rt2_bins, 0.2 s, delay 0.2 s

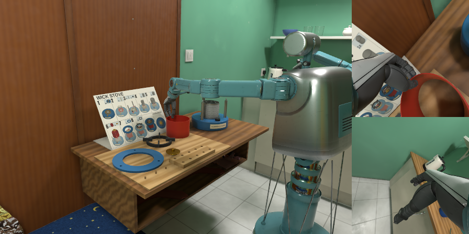R 423 -521 283, 0 0 -100, 88 -48 0, 96, tips 15 -12 123, 21 106 124, 4 106 125. L 640 446 105, -17 -1 -99, -98 -5 17, 12, tips 15 -33 124, 24 -60 125, 7 -60 125. Base. Camera -561 1283 538, 77 -56 -29, -58 -81 2

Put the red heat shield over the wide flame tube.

0 128 128 128 128 128 128 0 128 128 128 128 128 128 128 128 128 128 128 128 128 128 128 255 128 127 128 128 131 128 128 130 128 128 128 128
